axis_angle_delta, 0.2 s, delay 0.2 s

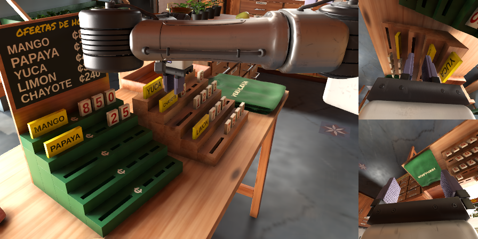R 359 -269 428, 0 0 -100, 0 100 0, 94. L 467 250 220, 1 0 -100, 93 36 0, 22. Camera -179 747 573, 68 -54 -49, -62 -78 1

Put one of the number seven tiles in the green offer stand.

right position: 0.0 0.0 0.0; rotation: 0.32 -0.30 -0.90 0.1
left position: -1.4 -9.5 -3.1; rotation: -0.07 0.15 0.99 1.5
